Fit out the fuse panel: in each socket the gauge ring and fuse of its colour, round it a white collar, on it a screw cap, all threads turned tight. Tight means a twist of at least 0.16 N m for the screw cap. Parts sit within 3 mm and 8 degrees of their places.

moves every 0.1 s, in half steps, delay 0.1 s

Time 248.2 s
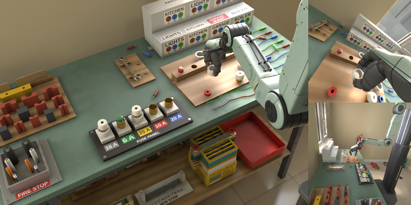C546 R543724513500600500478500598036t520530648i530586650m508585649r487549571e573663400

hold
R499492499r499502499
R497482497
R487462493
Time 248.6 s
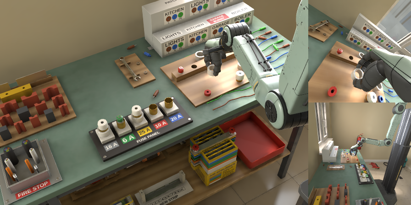C546 R543723512500600500478500598036t520530648i530586650m508585649r486551568e573663400

R474444484500498500500
R452432469500496500500
R432432456500494500500
R413448444500492500500
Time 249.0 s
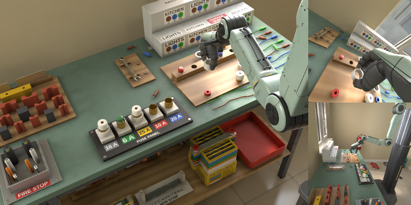C546 R535710507500600501476499597036t519530648i530586650m508585649r486552568e573663397

R400468437497492500500
R393486433497490500500
R392496432499490501500
R393500430499490501500
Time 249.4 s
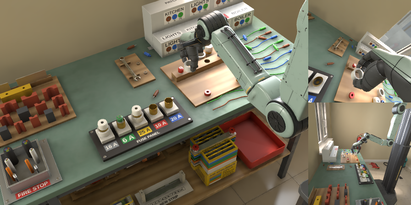C546 R514704493501600500470500595036t519530648i530586650m508585649r486552568e573664395

R391500429499490501500
R390502430499490501500
R392502432499490501500
R392502432499490501500
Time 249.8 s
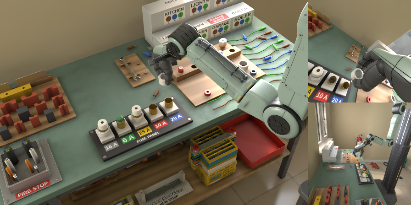C546 R490704477501600501464500593036t519530648i530586650m508585649r486552568e569663397

R393500430499490501500
R396500433499490501500
R406502440499492501500
R422510452499492501500
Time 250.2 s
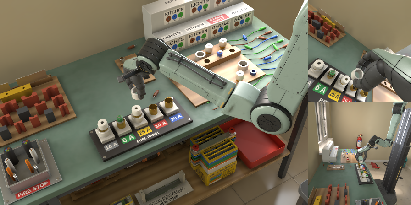C546 R468704462501600501457500590036t519530648i530586650m508585649r486552568e559662399

R441522464
R464538477499496501500
R481548488
R494540495
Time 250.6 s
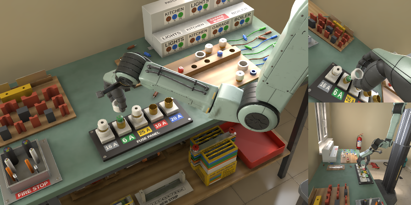C546 R456710454501600500454500589036t519530648i530586650m508585649r486552568e554661400

R500522500
R503508500
hold
R500500500
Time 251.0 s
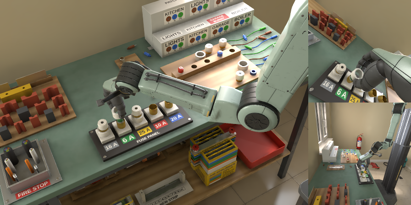C546 R456715454500600500454500589036t519530648i530586650m508585649r486552568e555661400

hold
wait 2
R500504500
R500512500
R501522501
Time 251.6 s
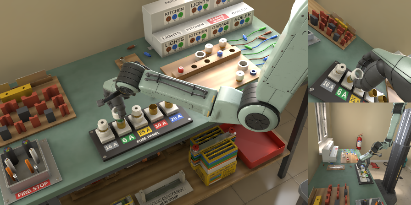C546 R456716454500600500454500589036t519530648i530586650m508585649r486552568e555661400

R501530501
R500534500
R500536500
R500534500
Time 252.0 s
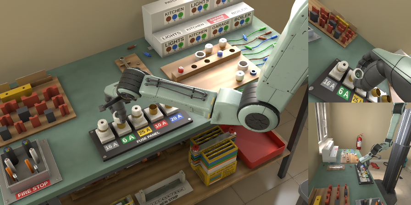C546 R456722454500600500454500589036t519530648i530586650m508585649r486552568e555661400

R500532500
R500524500
R500516500
hold
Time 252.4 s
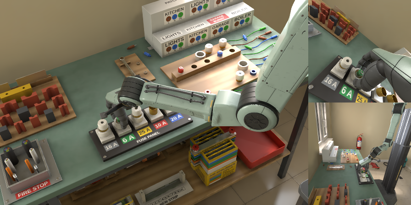C546 R456729454500600500454500589036t519530648i530586650m508585649r486552568e554661400

hold
hold
Rt500505500i500498500m500498500
Rt501500500i500500501m500499500
Rt500499500i500501500m500501500
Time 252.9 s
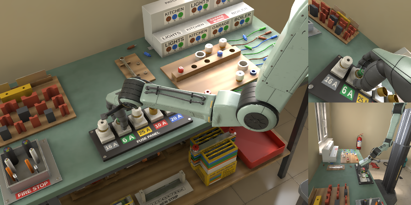C546 R456729454500600500454500589038t519529649i531586650m508585650r486552568e554661400

hold
R500500500500502500500t500500499i500501500m500501500
Rt500499500i500502500m500502500
R500494500500500500500t500497500i500503500m500503500
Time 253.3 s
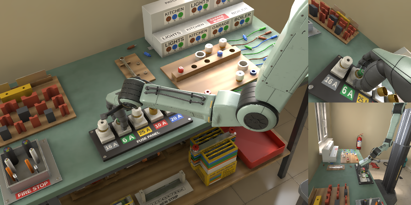C546 R456729454500600500455500589041t519527648i531588650m508587650r486552568e554661400

R500484500500498500500
R503464500t500497500i500501500r500498504
R504444501t500497500r501497507
R511430505r501497508
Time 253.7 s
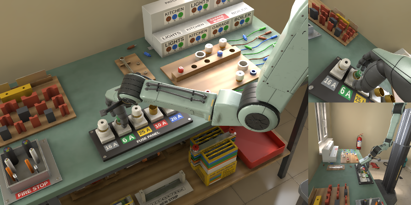C546 R456722454500600500454500589046t519524648i531590650m508589650r486549572e555661400

R523426513r500499507
R543436521m500501500
R565452530
R586472542r500500501
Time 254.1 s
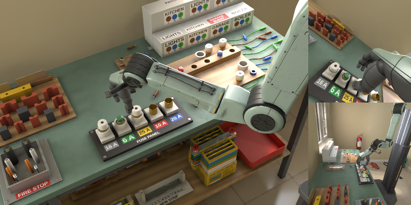C546 R465708459499600500454500589048t519523648i531590650m508590650r486548579e561662399

R602488549
R608498552
R609502553r500500501
R612502553
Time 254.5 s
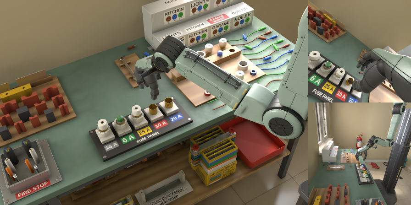C546 R489706471499600500454500589048t519523648i531590650m508590650r486548579e573664394

R612500553
R608500552
R604500550
R601502550
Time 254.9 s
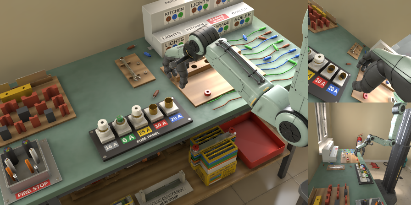C546 R512706482499600500454500589048t519523648i531590650m508590650r486548580e578663388

R601502550
R602500549
R601500548
R602502549
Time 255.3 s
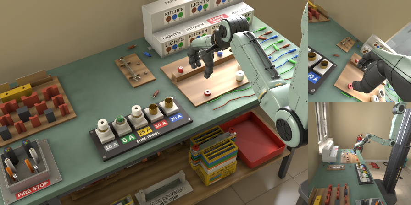C546 R535706494499600500454500589048t519523648i531590650m508590650r486548580e576663388

R607500553
R607502553
R602512549
R589526542
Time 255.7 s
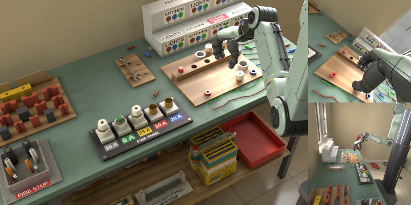C546 R558707506499600500454500589048t519523648i531590650m508590650r486548580e575663396

R569542534
R548552525
R526554513
R511544505
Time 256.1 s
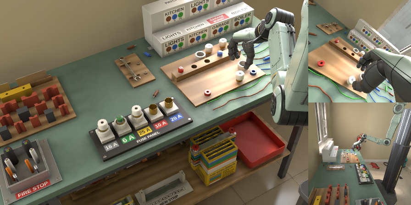C546 R569718512499600500454500589048t519523648i531590650m508590650r486548580e576663402

R503526500
R500512500
hold
hold
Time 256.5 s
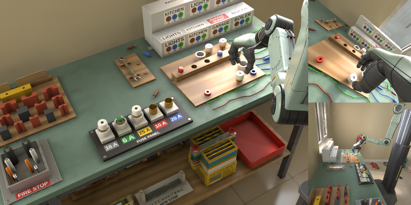C546 R570722512500600500454500589048t519523648i531590650m508590650r486548580e576663402

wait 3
R499504499t500503500i500497500m500497500
R499512499t501501500i500499500m500499500
R501522499t501505500i500498500m500498500r500500498
R501530499t500502500i500498500m500498500r501500500
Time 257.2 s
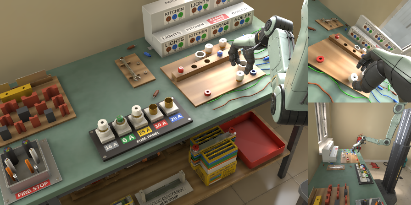C546 R570723512500600500454500589045t519524648i531588650m508588650r486548580e576663402

R499534499i500499500m500499500
R499532499t500505499i500497499m500497499r500500499
R500524500t500499500i501500500m501500500r499500500
R501514501t500503500i500499500m500499500r500500499
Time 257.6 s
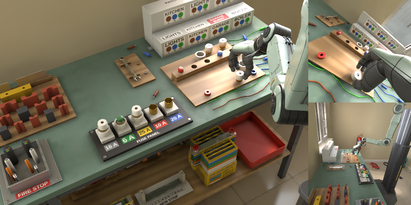C546 R570731511500600500454500589038t520529648i531585649m508586649r487548579e576663402

R500506500t500498501i500501501r500500501
Rt500501500i499500500
Rt500498500
Rt500499500i500499500
Rt500501500m500499500
Rt500504500i500496500m500496500
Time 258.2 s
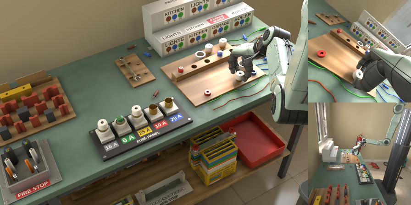C546 R570732511500600500454500589039t519527649i531585650m508585649r487548580e576663402

Rt500504500i500495500
Rt500504500i500495500m500496500
Rt500504500i500495500m500496500
Ri500495500m500496500
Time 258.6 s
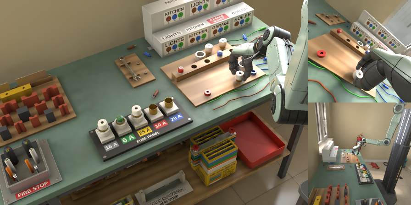C546 R570732511500600500454500589029t520532649i531580650m508581649r487548580e576663402

Rt500499500i500499500m500501500
Rt500506498i500498499m500499499r500500499
Rt501512497i499496498m500496498r500500496
Rt501516496i499493498m500494498
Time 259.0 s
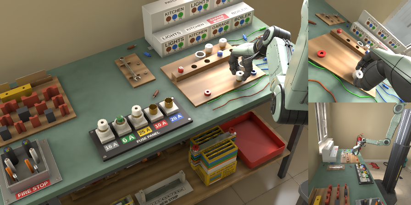C546 R570732511500600500454500589027t519533648i531579650m508580649r487548578e576663402

R500498500t502513497m500494498r500500496
R500490500t502513497m500493498r500500497
R500482500r500500497
R500468500i499493498r500501497
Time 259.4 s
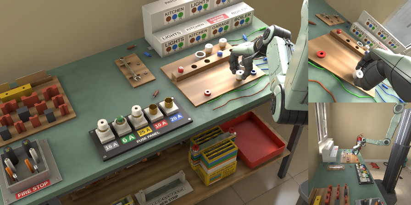C546 R570730512500600500454500589026t519534648i531578650m508579649r487548573e576663402

R500458500m500494498r500501497
R500462500
R500476500r500501497
R500490500
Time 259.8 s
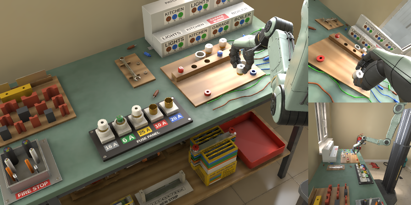C546 R570722511500600500454500589026t519534648i531578650m508579649r487550570e576663402

R500496500
Rr500502498
hold
hold
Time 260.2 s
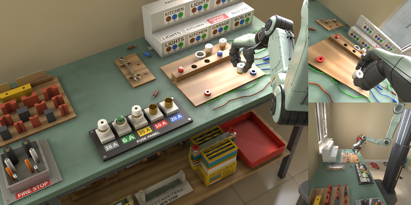C546 R570722511500600500454500589026t519534648i531578650m508579649r487552567e576663402

R499494499
R496482499500496500500
R484460493500490500500
R471440487500482500500
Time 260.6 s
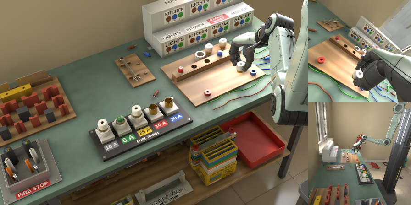C546 R568717511500600500451500587026t519534648i531578650m508579649r487552567e576663401

R451430476500468500500
R434430468499456501500
R418450462499446501500
R407472456499440501500
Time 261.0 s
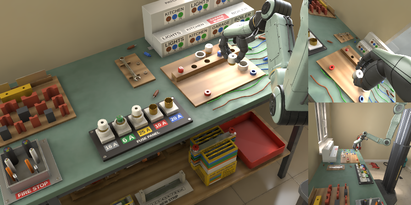C546 R555703504500600501426500568026t519534648i531578650m508579649r487552567e576663402

R402488455497438500500
R402496455499436501500
R401500454499436501500
R401500454499436501500
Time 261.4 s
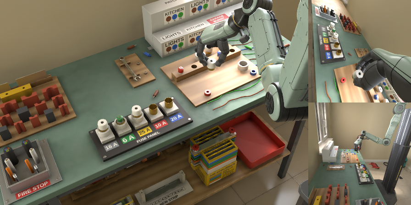C546 R534702493501600501404501526026t519534648i531578650m508579649r487552567e573663406

R401500454497436503500
R401500454497436503500
R401500454499436501500
R401500454499436501500
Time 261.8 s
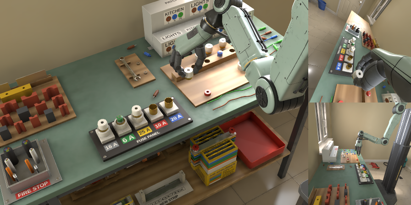C546 R512702483501600501402501478026t519534648i531578650m508579649r487552567e568661414

R401500454497438503500
R401500454497438503500
R401498454499436501500
R401498454499436501500
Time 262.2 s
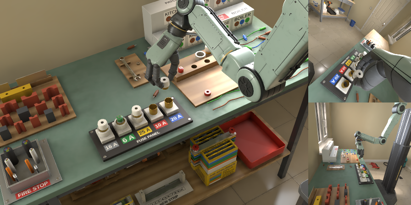C546 R491702472501600501424501435026t519534648i531578650m508579649r487552567e556657423

R401500454499436501500
R401500454499438501500
R405498455499440501500
R412500459499444501500t503513497
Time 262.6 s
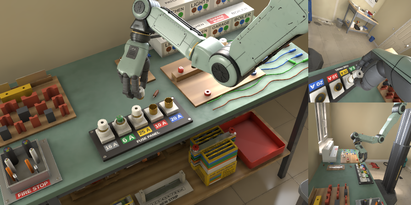C546 R470702461501600500463501407026t519534648i531578650m508579649r487552567e537648431

R427506464499454501500
R444518472499464501500
R464536483500476503500
R483548492501488501500
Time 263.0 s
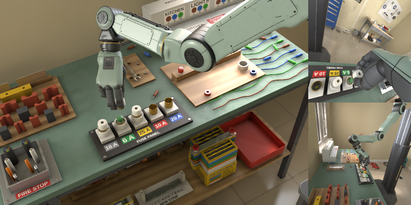C546 R457707455500600500491500400026t520534648i531578650m508579649r487552567e521638434

R494540497
R499522501
hold
R500502500
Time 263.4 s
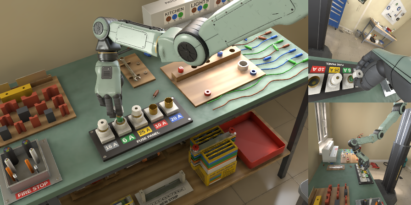C546 R456713455500600500493500400026t521534648i531578650m508579649r487552567e519636435

hold
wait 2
R500504500
R500510500
R500516500
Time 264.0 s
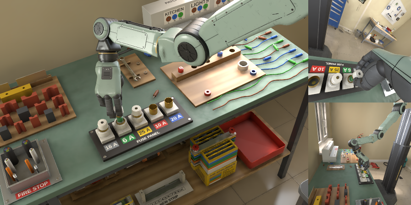C546 R456714455500600500492500400026t521534648i531578650m508579649r487552567e519635435

R500522500
R499524501
R499524501
R501518501
